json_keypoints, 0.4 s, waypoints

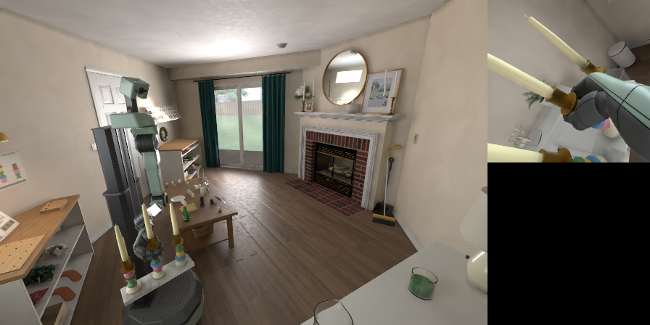R 250 -516 262, 88 -47 -9, -48 -85 -22, 0, tips 18 52 146, 29 68 149, 8 66 147, -14 52 67. Base. Camera 577 -1269 853, 7 96 -29, 100 -8 -4
{"arm": {"points": [144.4, -459.1, 273.2, 254.4, -507.1, 264.5, 244.9, -524.1, 260.0], "thumb": [18.2, 52.2, 145.8], "index": [29.3, 68.1, 148.6], "middle": [7.7, 65.8, 147.4], "ring": [-14.0, 52.2, 67.3]}, "base": [0.0, 0.0, 0.000]}

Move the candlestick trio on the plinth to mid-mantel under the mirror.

{"arm": {"points": [142.9, -457.9, 278.7, 252.9, -505.8, 268.4, 243.3, -522.8, 264.0], "thumb": [21.2, 65.2, 140.9], "index": [28.7, 60.6, 145.6], "middle": [7.1, 60.3, 144.9], "ring": [-14.2, 51.8, 66.8]}, "base": [16.0, 0.0, 0.000]}
